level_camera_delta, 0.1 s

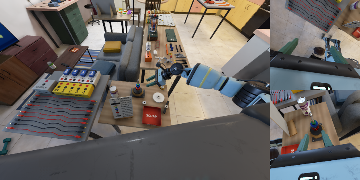R 93 496 410, -73 68 9, 13 0 99, 43. L -458 142 64, 0 100 0, 99 0 16, 110. Base. Head -9 55. Camera 652, 0 82 57, 100 0 0

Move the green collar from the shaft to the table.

R478506503500499501500 L500500500 B500500500
